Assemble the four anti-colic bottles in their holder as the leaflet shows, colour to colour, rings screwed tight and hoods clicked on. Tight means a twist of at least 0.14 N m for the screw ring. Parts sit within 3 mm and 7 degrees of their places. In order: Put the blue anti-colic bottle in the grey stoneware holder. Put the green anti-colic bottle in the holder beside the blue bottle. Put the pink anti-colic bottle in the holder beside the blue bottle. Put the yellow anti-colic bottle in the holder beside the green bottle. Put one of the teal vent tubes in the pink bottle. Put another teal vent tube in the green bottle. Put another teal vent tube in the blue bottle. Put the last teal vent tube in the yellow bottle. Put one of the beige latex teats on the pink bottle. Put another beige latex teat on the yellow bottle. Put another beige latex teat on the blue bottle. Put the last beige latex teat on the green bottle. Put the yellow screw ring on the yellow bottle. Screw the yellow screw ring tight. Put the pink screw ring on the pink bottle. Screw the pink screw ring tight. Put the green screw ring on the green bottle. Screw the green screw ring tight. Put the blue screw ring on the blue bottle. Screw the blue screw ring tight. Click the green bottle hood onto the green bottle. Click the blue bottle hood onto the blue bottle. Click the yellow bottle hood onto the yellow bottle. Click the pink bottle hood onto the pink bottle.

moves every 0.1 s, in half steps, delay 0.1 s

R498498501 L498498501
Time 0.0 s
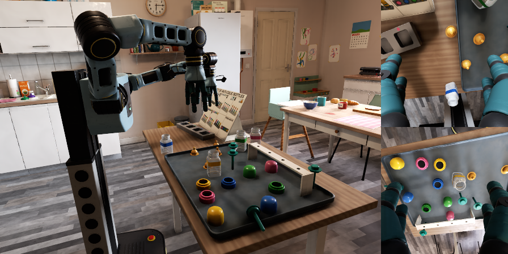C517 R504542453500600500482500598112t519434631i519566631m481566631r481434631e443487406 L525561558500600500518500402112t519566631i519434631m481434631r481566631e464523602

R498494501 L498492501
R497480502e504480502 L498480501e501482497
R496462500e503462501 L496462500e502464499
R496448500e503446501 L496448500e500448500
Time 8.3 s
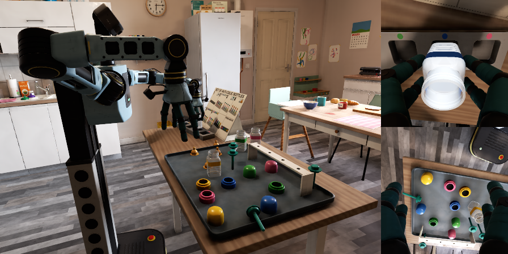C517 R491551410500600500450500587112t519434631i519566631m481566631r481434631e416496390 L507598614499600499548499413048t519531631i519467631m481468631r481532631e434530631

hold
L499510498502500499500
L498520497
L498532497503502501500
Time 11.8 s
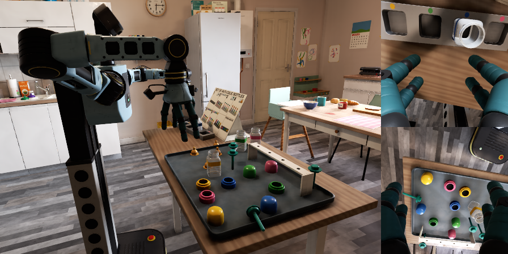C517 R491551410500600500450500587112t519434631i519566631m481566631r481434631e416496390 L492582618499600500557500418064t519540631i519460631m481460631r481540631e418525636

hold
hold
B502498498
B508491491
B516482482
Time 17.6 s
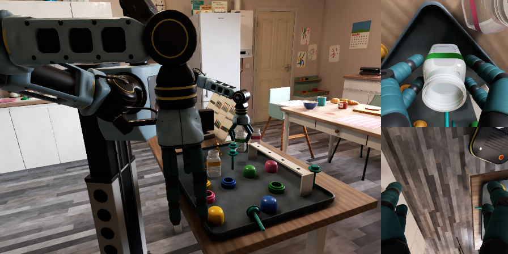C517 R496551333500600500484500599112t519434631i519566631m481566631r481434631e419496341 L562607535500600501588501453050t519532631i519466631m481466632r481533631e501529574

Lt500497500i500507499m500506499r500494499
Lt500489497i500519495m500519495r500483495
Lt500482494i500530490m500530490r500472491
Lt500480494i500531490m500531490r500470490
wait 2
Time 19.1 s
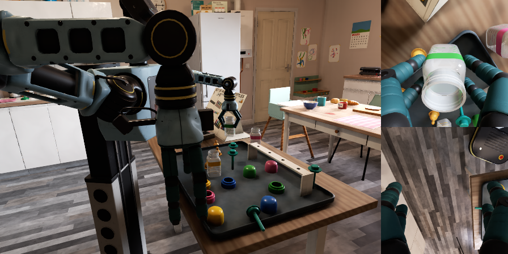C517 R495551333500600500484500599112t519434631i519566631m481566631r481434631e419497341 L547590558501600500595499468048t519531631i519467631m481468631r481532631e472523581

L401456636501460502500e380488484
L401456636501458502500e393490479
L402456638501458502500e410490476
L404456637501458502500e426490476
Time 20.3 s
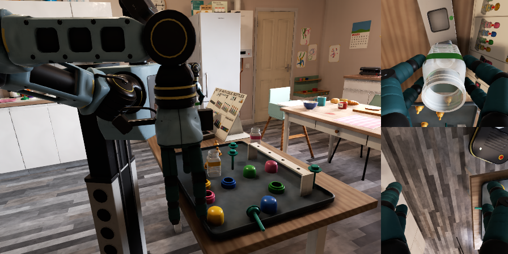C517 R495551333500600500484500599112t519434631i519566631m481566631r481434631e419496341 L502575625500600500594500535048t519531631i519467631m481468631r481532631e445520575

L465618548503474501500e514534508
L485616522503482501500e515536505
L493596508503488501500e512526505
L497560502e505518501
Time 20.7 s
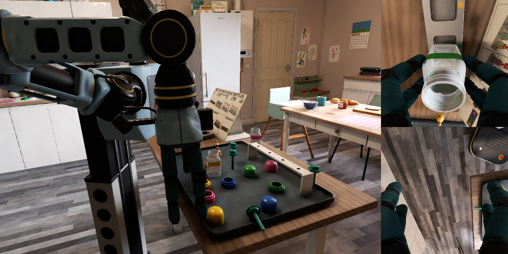C517 R495551334500600500484500599112t519434631i519566631m481566631r481434631e419497341 L496593633500600499588500547048t519531631i519467631m481468631r481532631e447526576

hold
L499510498
hold
hold
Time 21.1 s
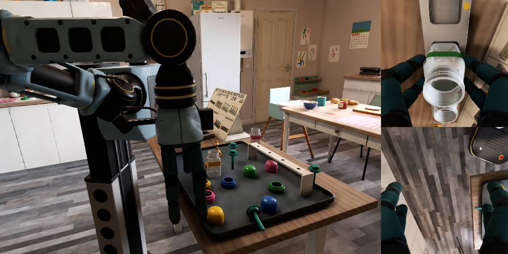C517 R495551333500600500484500599112t519434631i519566631m481566631r481434631e419496341 L496598633500600500588500548048t519531631i519467631m481468631r481532631e448527576

hold
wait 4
L502508499
L504518500
L504528500
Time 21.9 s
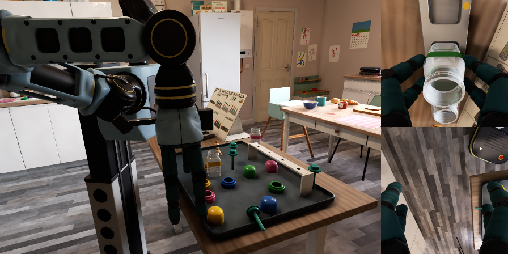C517 R495551333500600500484500599112t519434631i519566631m481566631r481434631e419496341 L496599633500600500588500548048t519531631i519467631m481468631r481532631e448527576

L502530499
L502530499
L499528498
L499520498
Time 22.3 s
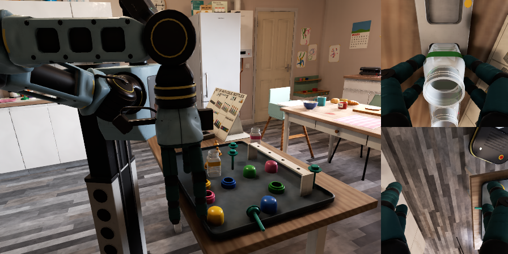C517 R495551333500600500484500599112t519434631i519566631m481566631r481434631e419496341 L497604633500600500588500548048t519531631i519467631m481468631r481532631e450529576

hold
hold
hold
hold
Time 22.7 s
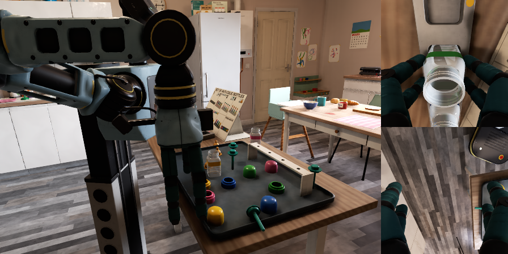C517 R495551333500600500484500599112t519434631i519566631m481566631r481434631e419496341 L497606633500600500588500548049t518532631i519467631m481467631r481533631e450529577

Lt500490498i500516497m500516497r500485497
Lt499500500i500501500m500501500r500501500
Lt500502500i500498500m500498500r500502500
Lt500504500i500496500m500496500r500504500
Lt500507500i500493500m500493500r500506500
Lt500507500i500493500m500493500r500507500
Lt500504500i500496500m500496500r500504500
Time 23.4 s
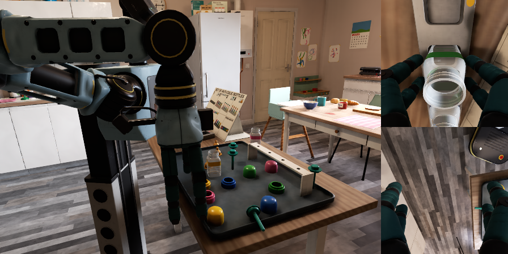C517 R495551334500600500484500599112t519434631i519566631m481566631r481434631e419496341 L497606633500600500588500548062t518539631i519461631m481462631r481539631e450529577

hold
L500484500
L500460500
L508434491e486482496
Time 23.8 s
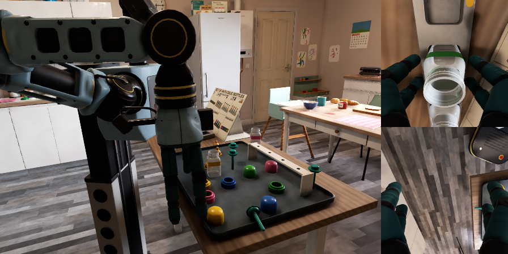C517 R495551334500600500484501599112t519434631i519566631m481566631r481434631e419496341 L497604633500600500588500548065t518540631i519460631m481460631r481540631e449528576

L524416474498502501500e486476496
L551412449498506501500e489478497
L579418424498510501500e502476499
L600428405500514500500e512480505
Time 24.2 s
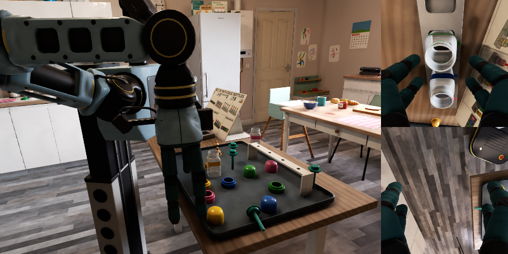C517 R495551333500600499484501599112t519434631i519566631m481566631r481434631e419496341 L503591626500600500589500546065t518540631i519460631m481460631r481540631e447524576

L612436394500516500500e524488509
L615440387498518501500e538492513
L617440386498520501500e551496517
L617440386498520501500
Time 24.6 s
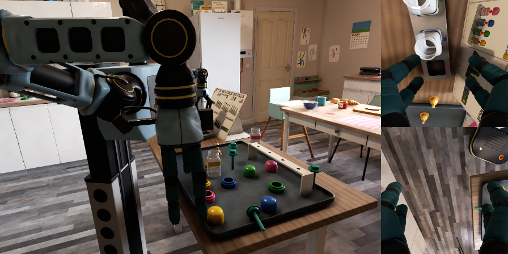C517 R495551333500600499484501599112t519434631i519566631m481566631r481434631e419496341 L521580609500600501593500537065t518540631i519460631m481460631r481540631e452522577

L617440386500522500500
L617440386499522498500
L617440386497524499500
L615442387497524499500
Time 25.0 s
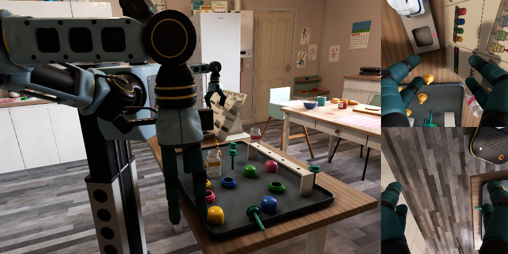C517 R495551333500600499484501599112t519434631i519566631m481566631r481434631e419496341 L541571591500600501597500525065t518540631i519460631m481460631r481540631e465522580

L615442387497524499500
L615442387499524498500
L615442387499522498500
L617450386499522498500
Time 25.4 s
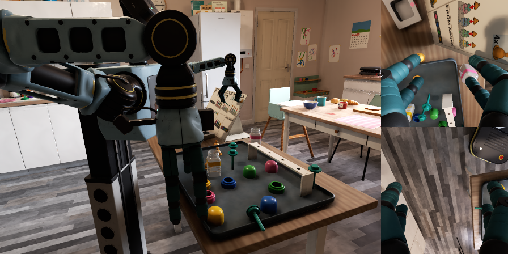C517 R496551333500600499484501599112t519434631i519566631m481566631r481434631e419496341 L559561572499600500599500512065t518540631i519460631m481460631r481540631e485522579

L617460383499522498500
L613484388500522500500
Re500502500 L602516397500520500500e610502446
L578558420501518497500
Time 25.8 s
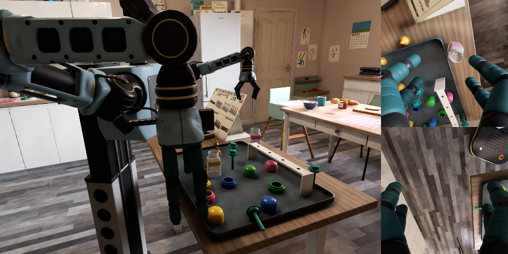C517 R496551333500600500484501599112t519434631i519566631m481566631r481434631e419496341 L578558554498600500600502500065t518540631i519460631m481460631r481540631e507523571

L550602450501516497500
L524634477501516497500
L508654493499514498500
L500646500498512497500
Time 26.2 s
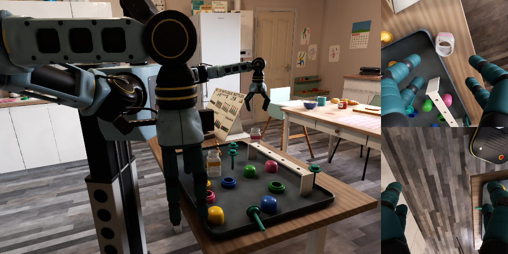C517 R496551333500600500484500599112t519434631i519566631m481566631r481434631e419496342 L585576547498600501600502491065t518540631i519460631m481460631r481540631e512527568

L497622502
L495584503
L495548503501502497500
hold
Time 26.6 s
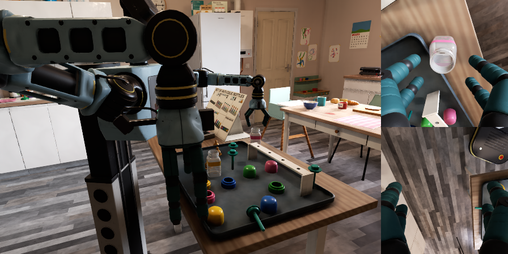C517 R496551333500600500484500599112t519434631i519566631m481566631r481434631e419496342 L585593547499600500599501487065t518540631i519460631m481460631r481540631e512531568

hold
hold
hold
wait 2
L497498502
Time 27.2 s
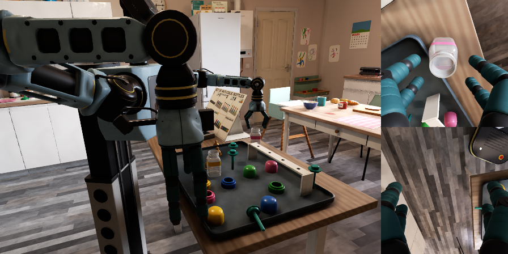C517 R496551333500600500484500599112t519434631i519566631m481566631r481434631e419496342 L585594547500600500599500487065t518540631i519460631m481460631r481540631e512531568

hold
L497498502
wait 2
L496522500
L494544501
L494564501
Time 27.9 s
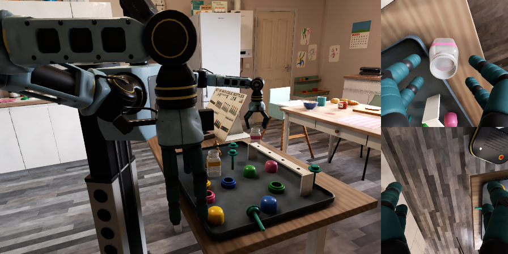C517 R496551333500600500484500599112t519434631i519566631m481566631r481434631e419496342 L584597547500600500599500487065t518540631i519460631m481460631r481540631e511532568

L496570500
L497562499
L497546499
L497526499
